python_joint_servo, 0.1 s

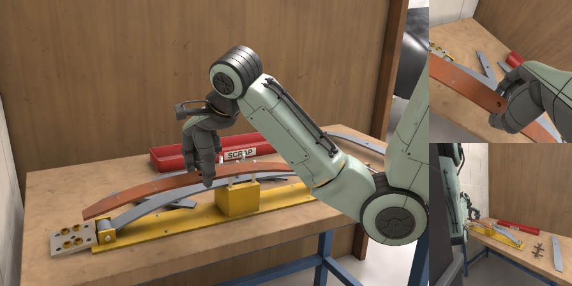R joints -19 7 128 -29 -108 34, 524 68 170, -2 -1 -100, 85 -52 -2, 39, tips 20 26 148, 31 84 150, 8 85 150, -14 52 67. Torso joints 734. Base. Camera 85 653 516, 53 -77 -35, -82 -57 0
arm.servo_j([-0.337, 0.115, 2.239, -0.511, -1.891, 0.599])
arm.gripper.move(0.039)
arm.move_thumb(0.020, 0.026, 0.148)
arm.move_index(0.031, 0.084, 0.150)
arm.move_middle(0.008, 0.085, 0.150)
arm.move_ring(-0.014, 0.052, 0.067)
torso.move(0.734)
base.move(0.000, 0.000, 0.000)

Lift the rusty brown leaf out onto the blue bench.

arm.servo_j([-0.348, 0.084, 2.209, -0.502, -1.839, 0.641])
arm.gripper.move(0.024)
arm.move_thumb(0.022, 0.056, 0.140)
arm.move_index(0.030, 0.069, 0.146)
arm.move_middle(0.007, 0.071, 0.145)
